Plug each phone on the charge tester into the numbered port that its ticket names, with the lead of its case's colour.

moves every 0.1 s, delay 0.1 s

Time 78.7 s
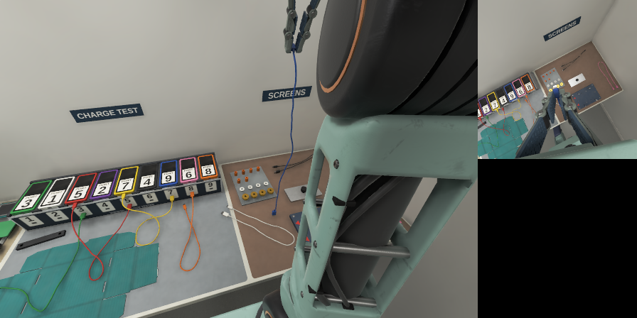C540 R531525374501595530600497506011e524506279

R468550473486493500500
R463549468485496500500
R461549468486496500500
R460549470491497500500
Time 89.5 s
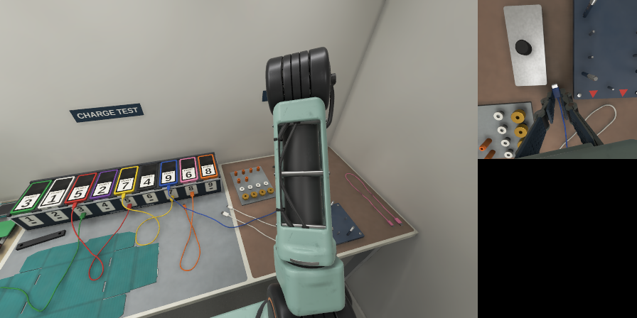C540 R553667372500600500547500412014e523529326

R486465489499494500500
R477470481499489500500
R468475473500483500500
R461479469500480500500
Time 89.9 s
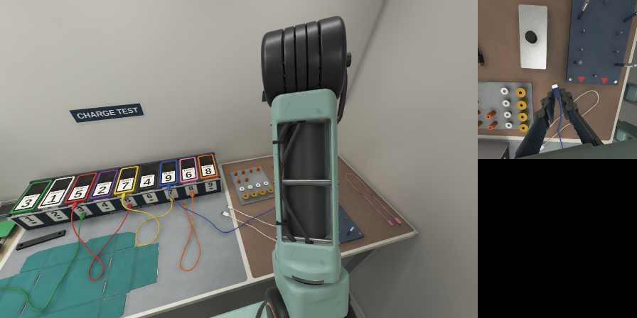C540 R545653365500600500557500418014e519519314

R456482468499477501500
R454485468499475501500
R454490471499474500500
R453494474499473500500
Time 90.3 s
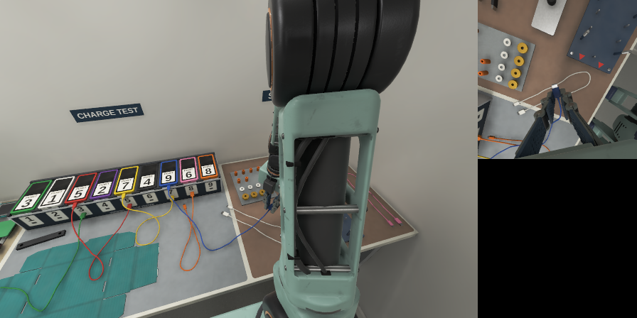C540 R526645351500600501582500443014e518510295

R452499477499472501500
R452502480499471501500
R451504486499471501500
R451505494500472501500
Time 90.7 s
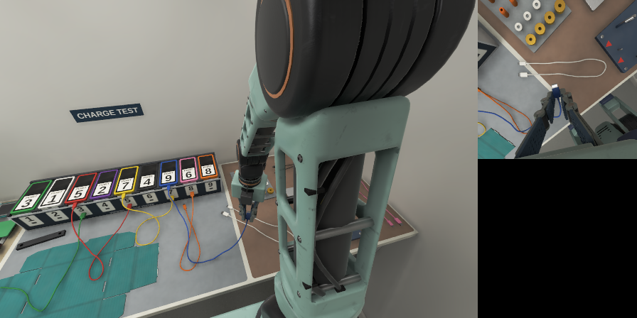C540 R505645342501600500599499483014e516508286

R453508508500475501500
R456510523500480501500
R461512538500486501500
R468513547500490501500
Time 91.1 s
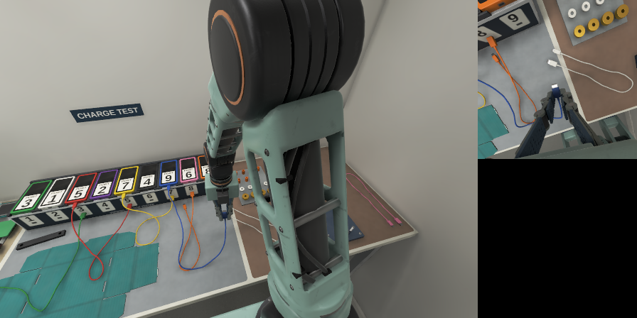C540 R485649347501600499598500517014e508511293

R474515553500494501500
R479516554501497501500
R484517548
R489517540
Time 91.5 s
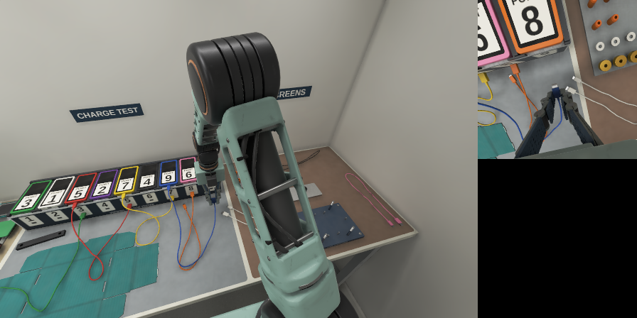C540 R474655369500600499597500526014e498522310

R494514529
R497510517
R499504508
hold
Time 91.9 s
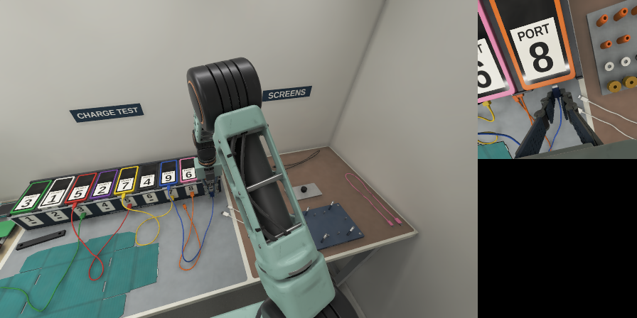C540 R471661380500600499597500526014e494531319

R501500500500500500500
hold
R501500500
R500500504
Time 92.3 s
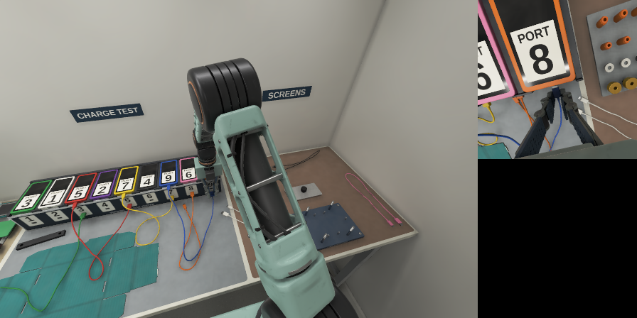C540 R471661380500600500597500526014e494531320

R499501507
R499501509
R498500509
R498500508
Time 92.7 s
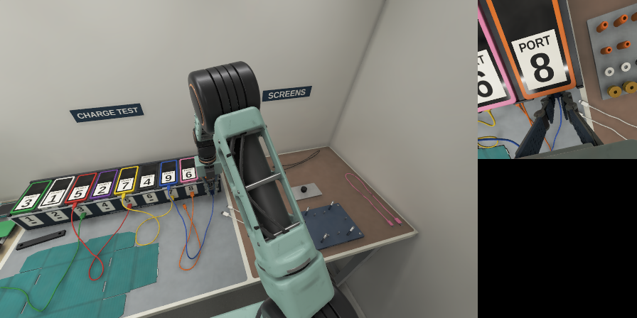C540 R471661383500600499597500526014e494532321

R497500509
R497501511
R497501513
R498501511
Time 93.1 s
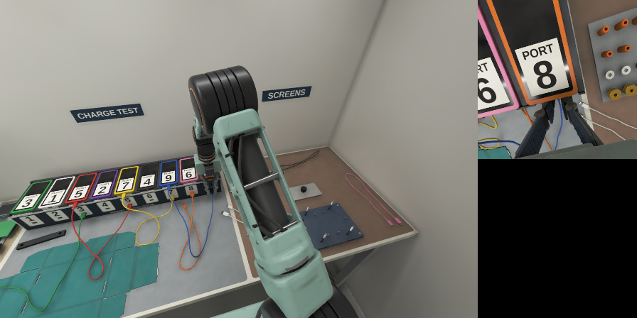C540 R470661385500600498597500526014e493534323

hold
hold
R499501504
R500500500502500500513
R501500499
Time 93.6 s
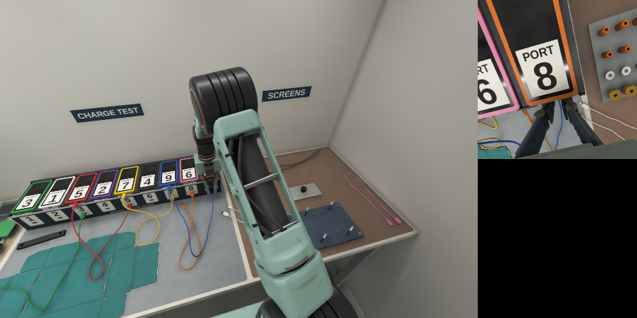C540 R470661386500600498597500526014e493535324

hold
hold
R500499500
R499494500
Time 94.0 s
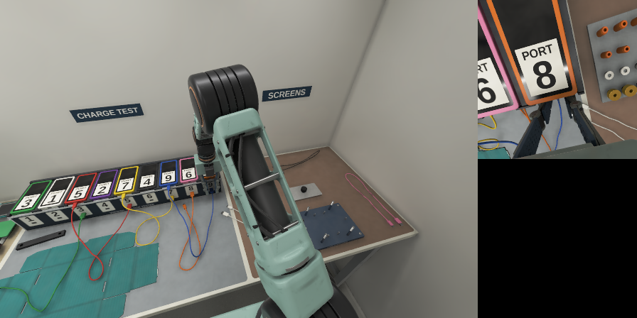C540 R470661385500600499597500526028e494534322

R498487499500499500500
R491482496500497500500
R481480491500494500491
R467487484500490500500
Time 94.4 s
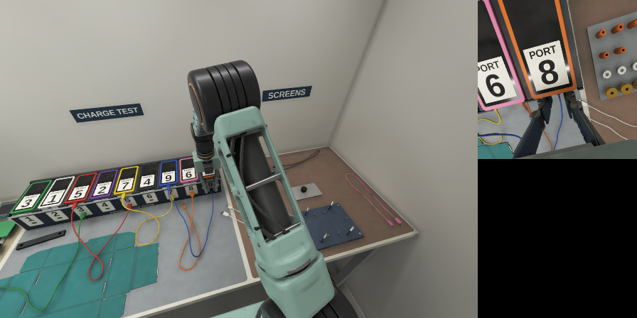C540 R469656384500600499596500528028e494531320

R458494480500487500500
R456500479500487500500
R461501481500488500500
R473500486500492501500
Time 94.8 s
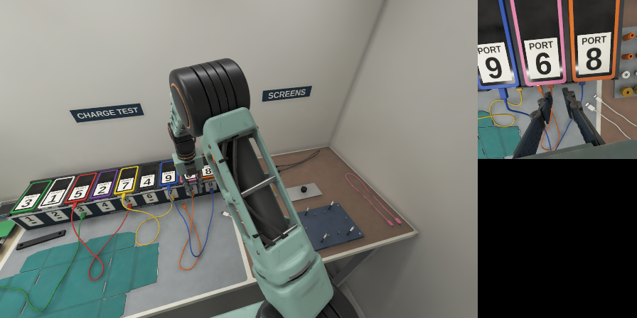C540 R453652376501600500590500544024e489530315

R484499492500495501500
R493500497
hold
hold
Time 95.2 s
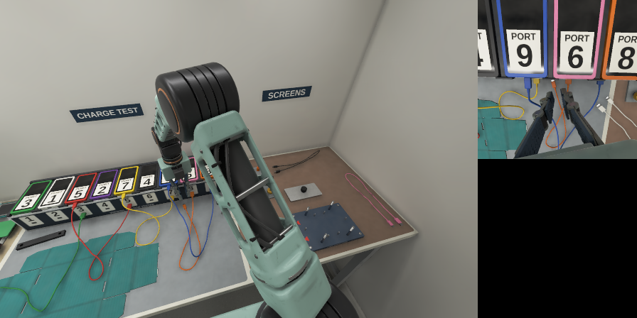C540 R444652372500600500586500552019e486531314

hold
R500508500
R500518500
R500531500e489515508
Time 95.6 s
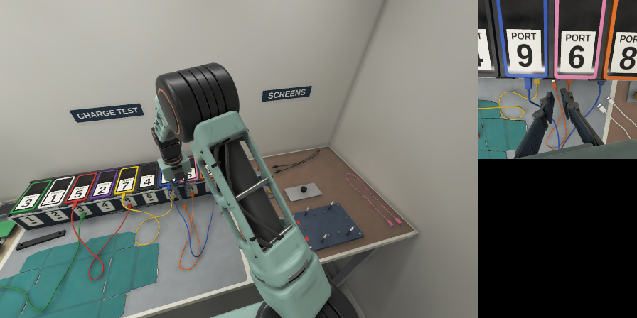C540 R444654372500600500586500552019e485532314

R499538500
R496530498500501500500
R494515498
R496510498
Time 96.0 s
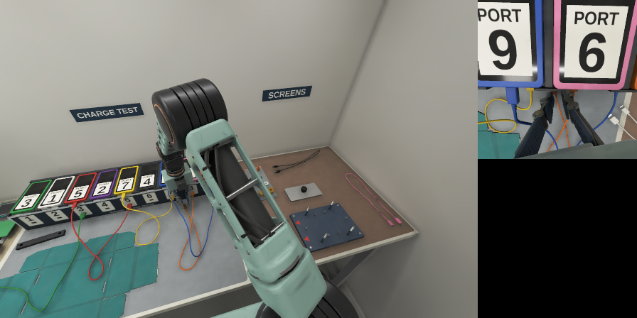C540 R443667371500600499586500551019e481538318

R498512499
R500508500
hold
R500501500
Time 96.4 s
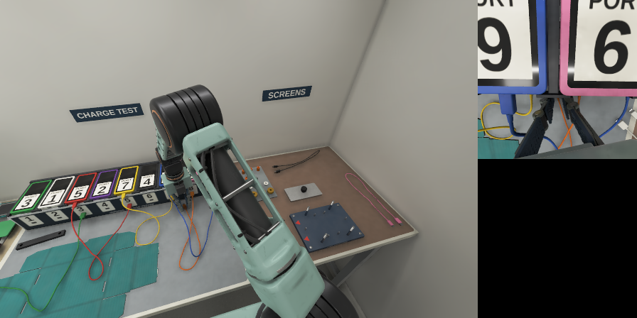C540 R442671371500600500586500551019e479541319

R500501500500500500481
hold
hold
hold
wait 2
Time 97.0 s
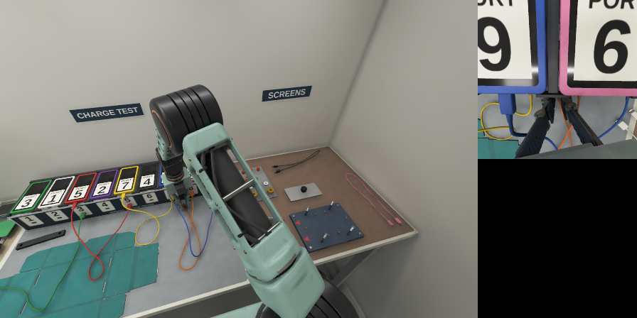C540 R442671371500600500586500551012e479541319

hold
hold
hold
hold
R501495500
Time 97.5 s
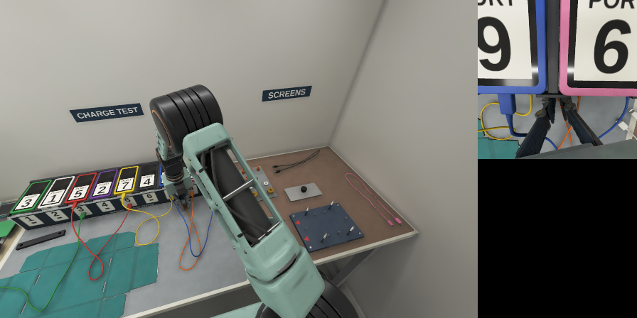C540 R442671371500600500586500551011e479541319

R503487501
R504476502
R503467502
R503462501
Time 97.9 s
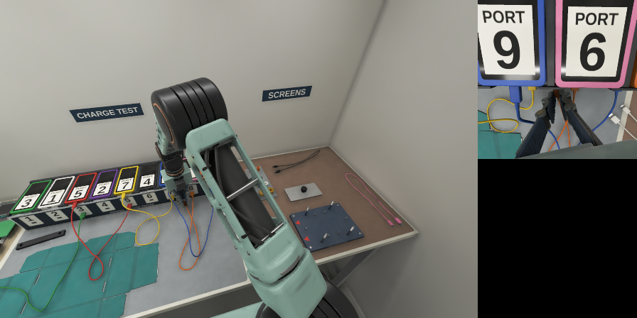C540 R443664371500600500586500551011e481537317

R506461501500501500500
R516466501500505500500
R527473502499509500500
R539477502499512499500
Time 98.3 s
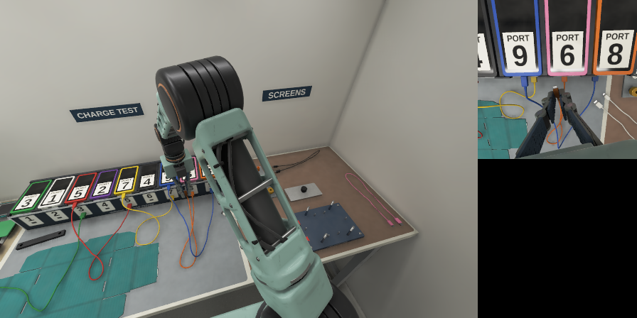C540 R448648372499600500588500547011e487529312

R546479503500514499500
R544486505500512500500
R538494508499509500500
R524505514499506499500
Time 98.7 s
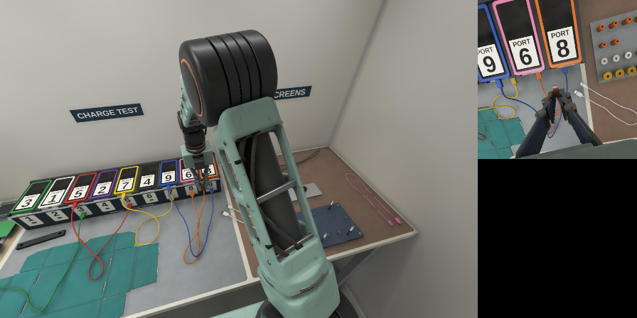C540 R467640374499600500595501530011e496521308

R511512519
R502512518
R499509513
R498504506
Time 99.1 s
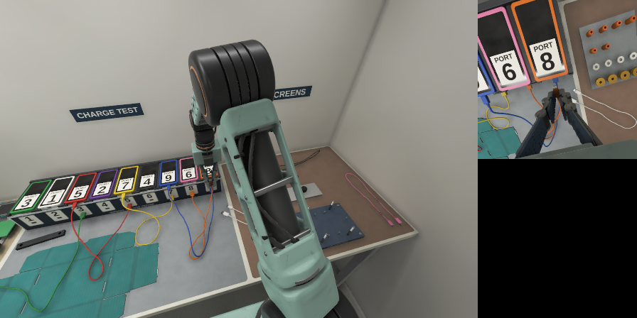C540 R471644381500600499596500526011e497524313

hold
R500500500
hold
hold
R499500503500501500500
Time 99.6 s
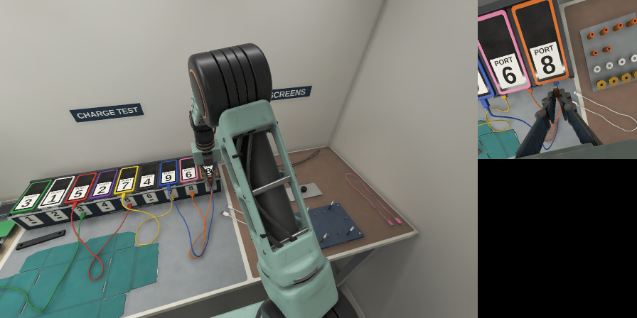C540 R471645382500600500596500526011e497526314

R498500507
R498500508
R498500508
R498500508
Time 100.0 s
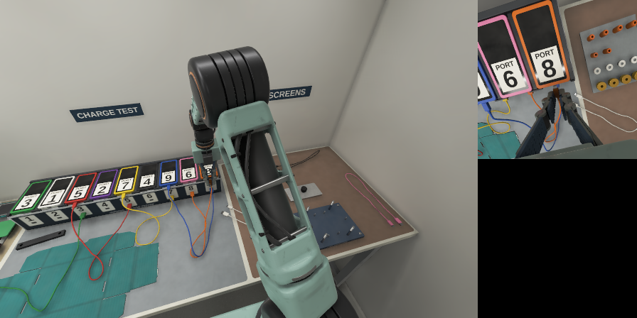C540 R470645384500600499597500526011e496527316

R498501509
R497501510
R497501511
R498501509
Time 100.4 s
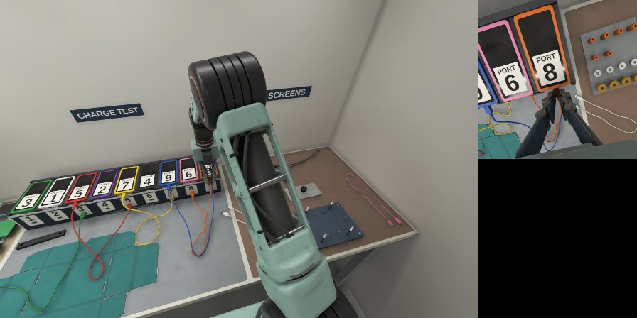C540 R470645387500600499597500526011e495529318

hold
hold
R499501504
R500501500503500501513
R501500499
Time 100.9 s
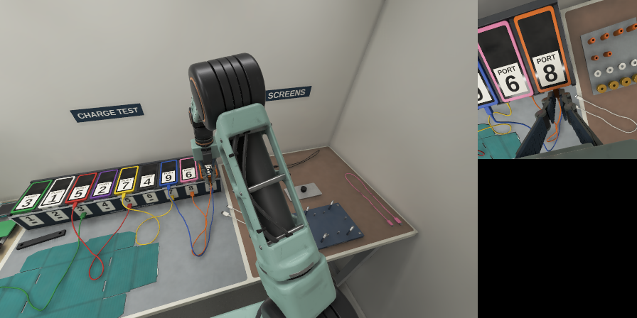C540 R470645387500600498597500526011e495529318

R501500498
R500500499
R500499500
R501492498
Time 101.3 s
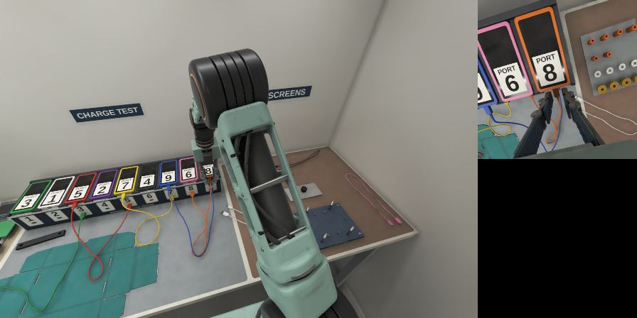C540 R470645386500600500597500526024e496528316

R504483494500501500500
R512475490500504500500
R522472489499509500500
R537481490499518500500
